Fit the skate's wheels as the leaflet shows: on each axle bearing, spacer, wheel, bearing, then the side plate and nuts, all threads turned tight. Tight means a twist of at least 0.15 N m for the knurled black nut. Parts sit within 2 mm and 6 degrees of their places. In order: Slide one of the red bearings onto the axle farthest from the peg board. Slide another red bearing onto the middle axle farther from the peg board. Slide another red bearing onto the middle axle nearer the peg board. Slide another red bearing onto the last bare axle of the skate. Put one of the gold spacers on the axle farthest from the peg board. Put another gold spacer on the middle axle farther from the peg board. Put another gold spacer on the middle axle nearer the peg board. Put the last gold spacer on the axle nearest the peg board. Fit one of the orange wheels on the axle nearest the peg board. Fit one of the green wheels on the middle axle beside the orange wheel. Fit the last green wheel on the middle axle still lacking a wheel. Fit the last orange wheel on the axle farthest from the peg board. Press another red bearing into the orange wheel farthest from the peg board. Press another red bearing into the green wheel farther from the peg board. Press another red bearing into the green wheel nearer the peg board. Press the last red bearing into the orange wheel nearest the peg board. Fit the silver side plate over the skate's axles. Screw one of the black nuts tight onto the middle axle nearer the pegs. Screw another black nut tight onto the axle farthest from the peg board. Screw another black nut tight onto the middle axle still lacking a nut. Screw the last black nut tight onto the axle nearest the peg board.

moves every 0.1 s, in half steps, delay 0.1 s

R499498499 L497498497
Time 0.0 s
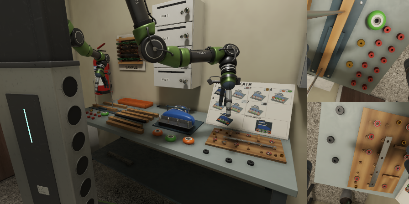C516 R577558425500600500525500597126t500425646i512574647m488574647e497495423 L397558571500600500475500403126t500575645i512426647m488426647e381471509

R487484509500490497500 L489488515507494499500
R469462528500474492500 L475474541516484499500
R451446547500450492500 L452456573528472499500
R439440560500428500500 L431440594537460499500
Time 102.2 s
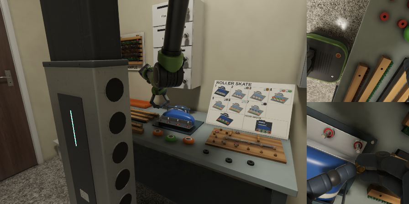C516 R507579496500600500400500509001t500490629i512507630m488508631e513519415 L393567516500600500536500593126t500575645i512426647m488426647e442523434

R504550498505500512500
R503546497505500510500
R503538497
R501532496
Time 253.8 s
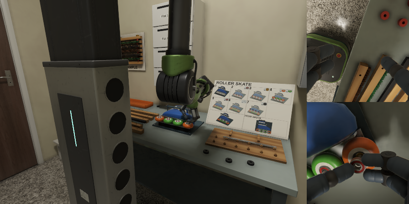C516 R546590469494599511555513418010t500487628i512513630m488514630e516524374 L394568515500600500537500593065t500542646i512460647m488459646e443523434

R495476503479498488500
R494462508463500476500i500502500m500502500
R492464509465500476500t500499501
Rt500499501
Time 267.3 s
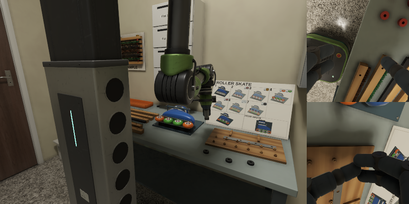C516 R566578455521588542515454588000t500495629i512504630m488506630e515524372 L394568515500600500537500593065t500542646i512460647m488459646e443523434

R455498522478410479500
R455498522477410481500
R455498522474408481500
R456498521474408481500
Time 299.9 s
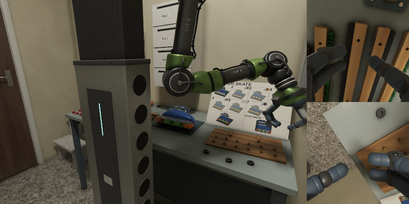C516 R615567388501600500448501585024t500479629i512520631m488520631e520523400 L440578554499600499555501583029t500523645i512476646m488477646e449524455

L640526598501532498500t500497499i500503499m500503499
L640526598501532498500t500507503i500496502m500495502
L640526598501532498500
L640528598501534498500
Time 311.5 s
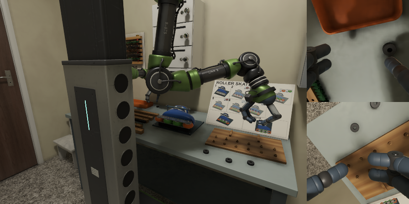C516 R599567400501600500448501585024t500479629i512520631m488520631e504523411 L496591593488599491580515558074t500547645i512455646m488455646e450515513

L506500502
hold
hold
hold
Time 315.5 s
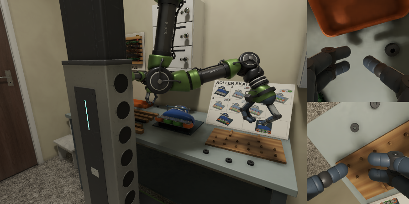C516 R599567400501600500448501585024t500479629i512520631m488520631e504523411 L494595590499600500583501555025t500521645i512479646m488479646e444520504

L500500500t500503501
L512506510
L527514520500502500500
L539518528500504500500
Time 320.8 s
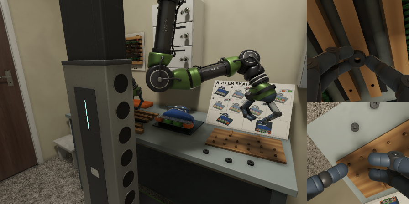C516 R598564400501600500448501585024t500479629i512520631m488520631e504520411 L466589542500600499586501551016t500518645i512486646m488484647e423519453

R500434500e503446500 L498434499e498446499
R500442500e503448500 L498440499e500446500
R498448499e500448500 L500448500m500508497e500448500
R498450499e500448500 L500448500e500448500
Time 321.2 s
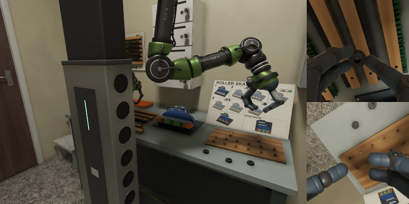C516 R599553400501600500448501585024t500479629i512520631m488520631e504511411 L466578542500600499586501551016t500518645i512486646m488484647e423510453

R498448499e500448500 L500450500e500448500
R498448499e500448500 L498448499e500448500
R498450499e500448500 L498450499e500448500
R498458499e497448500 L498456499e500448500
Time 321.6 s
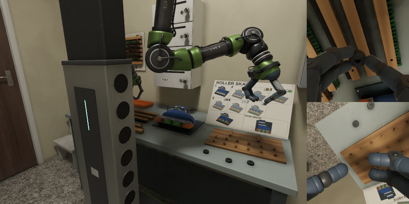C516 R599543400501600500448501585024t500479629i512520631m488520631e504500411 L466568542500600499586501551015t500518645i512486646m488485647e423499453

R498470499e497458500 L498470499e500458503
hold
hold
hold
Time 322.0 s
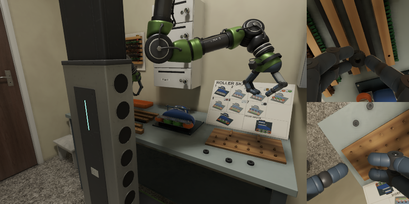C516 R598539400500600500448500585024t500479629i512520631m488520631e504495411 L466564542500600499586501551015t500518645i512486646m488485647e423493453

hold
hold
L516494493
L537488484500504500500
L573480465500512500500
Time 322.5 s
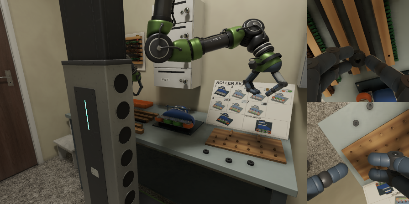C516 R599539400501600500448501585024t500479629i512520631m488520631e504495411 L467564542500600499586501551015t500518645i512486646m488485647e423493454

L601476444500520500500
L622478422501530498500
L631484406501538498500
L631492396501542498500
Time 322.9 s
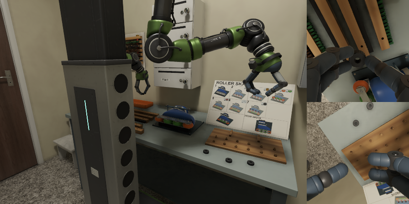C516 R599539400501600500448501585024t500479629i512520631m488520631e504495411 L485560532499600500592501540015t500518645i512486646m488485647e416494458

L630498387498542499500
L626506383498542499500
L624512379498544499500
L616522376500544497500
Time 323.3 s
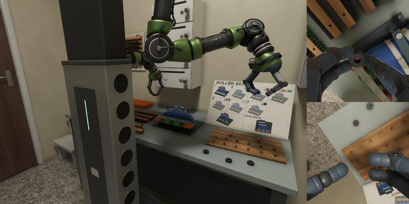C516 R599539400501600500448501585024t500479629i512520631m488520631e504495411 L504560516499600501598501520015t500518645i512486646m488485647e416495466

L611532373500544497500
R498500499 L600546370497542497500
L591558372497540497500
L567564389498530499500
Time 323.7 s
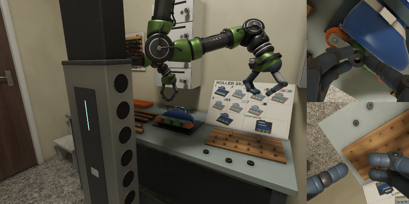C516 R599539400501600500448501585024t500479629i512520631m488520631e504495411 L525566492499600501600501491015t500518645i512486646m488485647e427496475

L543564411498520499500
L519546446
L506524474
hold
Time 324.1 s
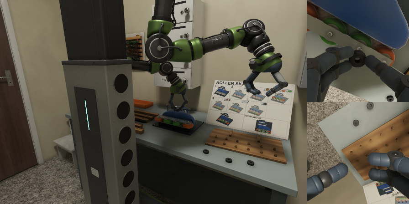C516 R599539400500600500448500585024t500479629i512520631m488520631e504495411 L533576478499600501598501480015t500518645i512486646m488485647e433496476

hold
R497498500
hold
hold
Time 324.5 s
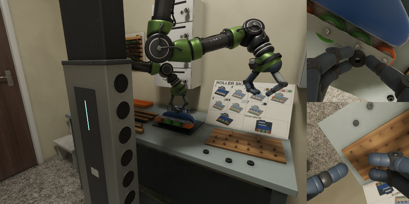C516 R599539400500600500448501585024t500479629i512520631m488520631e504495411 L533576478500600500598500480015t500518645i512486646m488485647e433496476

L497514500498500496500
L496528499497500495500
L496542499495500493500
L496542499495500493500
L497536500
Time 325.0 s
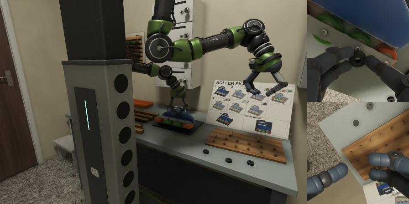C516 R599539400500600500448500585024t500479629i512520631m488520631e504495411 L533580478502600499598498480015t500518645i512486646m488485647e433496476

L498526499
L498520499
L498516499
hold
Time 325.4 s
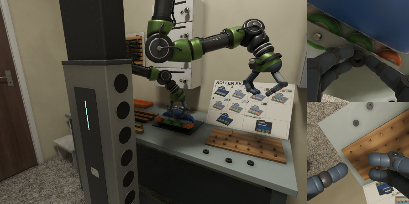C516 R599539400500600500448501585024t500479629i512520631m488520631e504495411 L533585478504600497598495480015t500518645i512486646m488485647e434496476

hold
hold
L498502499500530500500t500492497
L498502499502562501500t500490496i500506498m500509497
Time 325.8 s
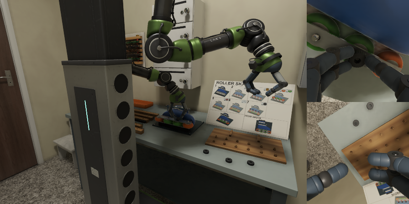C516 R599539400500600500448500585024t500479629i512520631m488520631e504495411 L533587478504600497598495480015t500518645i512486646m488485647e435496476

L500500497502588501500
L498500496500610500500
L498500496500630500500
L498500496500646500500
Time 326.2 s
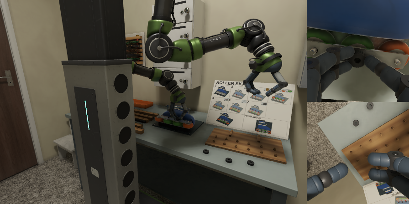C516 R599539400500600500448500585024t500479629i512520631m488520631e504495411 L533587478502600497581497441015t500518645i512487646m488485646e440496477

L497500497500652500500
L497500497500652500500
L497500497502652501500
L496500499502652501500
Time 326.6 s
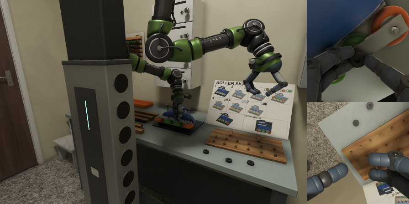C516 R599539400500600500448501585024t500479629i512520631m488520631e504495411 L533587477500600497508497400014t500518645i512486646m488485647e456493481

L496500499502654501500
L497500500502654501500
L497500500502654501500
L496500502502652501500
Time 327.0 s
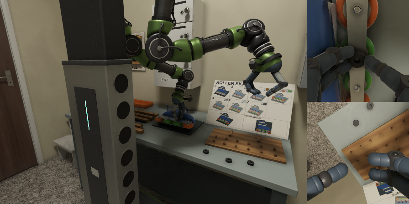C516 R599539400500600500448500585024t500479629i512520631m488520631e504495411 L533587477499600499420498441015t500518645i512486646m488485647e477484480

L496500502503652500500
L497500503501652498500
L499500502501654498500
L499500502501654498500
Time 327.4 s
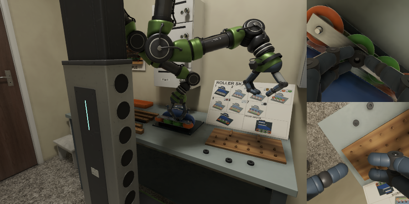C516 R599539400500600500448500585024t500479629i512520631m488520631e504495411 L533587477498600500401498514015t500517645i512486646m488485647e479483475

L499500502503654497500
L500500503503654497500
L502500501500654497500
L502500501500654497500
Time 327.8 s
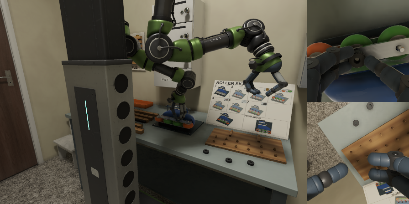C516 R599539400500600500448500585024t500479629i512520631m488520631e504495411 L532587477499600500449499586015t500517644i512486646m488485647e467489471

L503500500500654497500
L501500498500654497500
L501500498500654497500
L501500498500640497500
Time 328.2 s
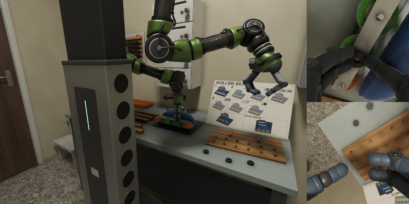C516 R599539400500600500448500585024t500479629i512520631m488520631e504495411 L533587478499600500535501594015t500518645i512486646m488485647e450494473

L500500497498622496500
L500500497498606496500
L500500497498578496500
L501500498499546494500
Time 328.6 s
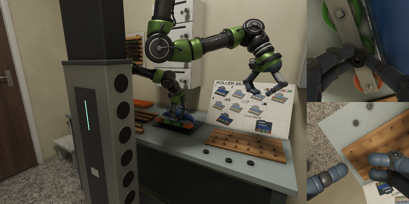C516 R599539400500600500448500585024t500479629i512520631m488520631e504495411 L533587478498600500590502544015t500518645i512487646m488485647e439496475

hold
hold
Lt500491497m500510496
hold
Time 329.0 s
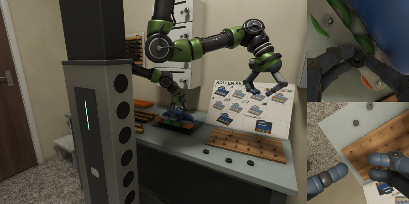C516 R599539400500600500448500585024t500479629i512520631m488520631e504495411 L533587478500600500597500524015t500518644i512487646m488485646e437496475

Lt500496499i500503499m500505498
Lt500501500i500499500m500500501
Lt500502500i500498500m500498500
L500498497t500503500i500497500m500497500
hold
Li500498500m500498500
hold
L500498500500500500500t500498500
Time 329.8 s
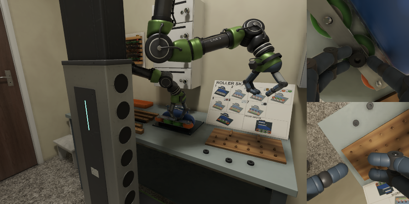C516 R599539400500600500448500585024t500479629i512520631m488520631e504495411 L533587478500600500597500525022t500521645i512483646m488481647e437496475

L498498499500480500500
L498496499500450500500
L498496499500420500500
L498496499500396500500
L499496502500376500500
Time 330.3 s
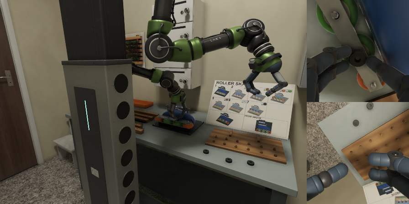C516 R599539400500600500448501585024t500479629i512520631m488520631e504495411 L533587477500600500589501546021t500520645i512483646m488481647e439496475

L499498502501360498500
L500498500501350498500
L500498500501346498500
L498498499500346500500
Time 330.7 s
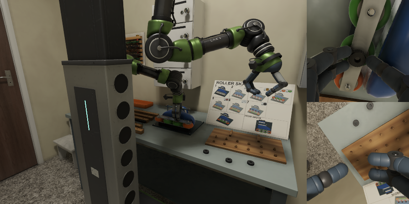C516 R599539400500600500448501585024t500479629i512520631m488520631e504495411 L533587478501600499521501598020t500520645i512483646m488481647e454494472

L497498500499348502500
L496498499499348502500
L496498499499348502500
L496498499499346502500
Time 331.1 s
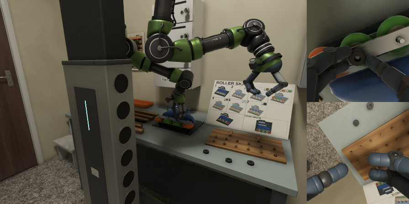C516 R599539400500600500448500585024t500479629i512520631m488520631e504495411 L533587478501600500437501577020t500520645i512483646m488481647e470488472

L497498497499348502500
L498498499499348502500
L498500499499348502500
L497500500497348500500t500499499
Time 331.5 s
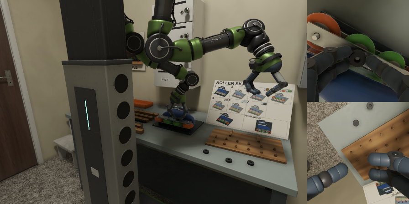C516 R599539400500600500448500585024t500479629i512520631m488520631e504495411 L533587477501600500400501510020t500520645i512483646m488481647e477485475

L497500500498348499500
L498498499498348499500
L498498499498348499500
L498498499498348499500
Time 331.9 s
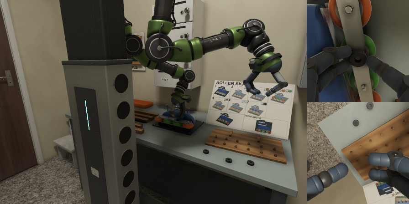C516 R599539400500600500448500585024t500479629i512520631m488520631e504495411 L533587477500600501430501429021t500520644i512483646m488481647e471487480

L496500499498346499500
L498500499498346499500
L496500499498348499500
L497498500500348497500
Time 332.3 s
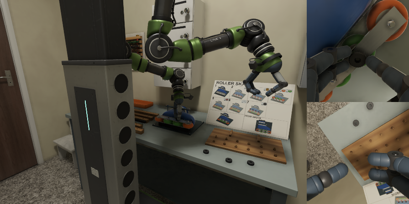C516 R599539400500600500448500585024t500479629i512520631m488520631e504495411 L533587477499600501513501401020t500520644i512483646m488481647e455493480

L496500499500358497500t500499500
L498500499500376497500
L498504499500394497500
L500502500500414497500
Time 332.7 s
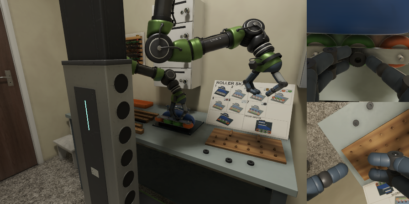C516 R599539400500600500448500585024t500479629i512520631m488520631e504495411 L533587477499600500583501444020t500519644i512483646m488481647e441496477

L498502499500446497500t500499501
L498500499501474498500
hold
Lt500499500
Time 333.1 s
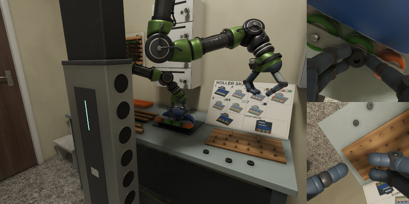C516 R599539400500600500448500585024t500479629i512520631m488520631e504495411 L533587477500600500598500479020t500519645i512483646m488481647e437496476

hold
hold
Lt500499499
hold
Lt500500499
L497500500
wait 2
Lt500502501i500502500m500503500
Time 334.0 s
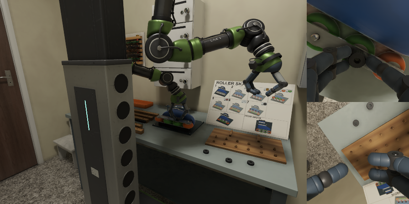C516 R599539400500600500448500585024t500479629i512520631m488520631e504495411 L533587477500600500598500480020t500520645i512483646m488482647e437496476

Lt500500501m500503499
Lt500496499i500505498m500505498
Lt500493498i500506498m500506498
L498500499500502500500t500495498i500504498m500504498
L498500499500524500500t500495498i500504499m500504499
L496500499500556500500t500494499i500505499m500505499
L497498497500582500500
